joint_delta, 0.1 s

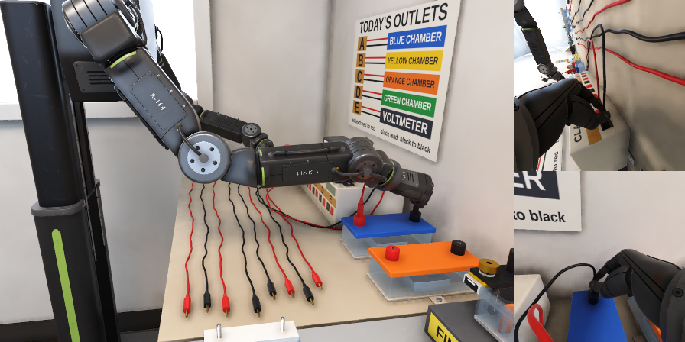R joints 30 13 -2 63 30 -36 25, 692 -259 116, 42 49 -77, 87 -46 18, 0, tips 17 36 103, 15 51 106, 5 38 53, -8 36 47, -18 35 43. L joints 15 40 -41 88 95 -26 -129, 520 160 43, 80 -14 -58, 18 98 1, 0, tips 17 -32 103, 14 -47 105, 5 -38 53, -9 -35 48, -18 -35 43. Torso joints 820. Base. Camera 234 -935 410, 15 94 -30, 99 -15 0

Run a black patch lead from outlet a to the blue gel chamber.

R501500501509491483509500t498511495i501483494m500500500r500500500l500500500 L493505501510494509505501t497487495i502514495m500500500r500500500l500500500 B500500500
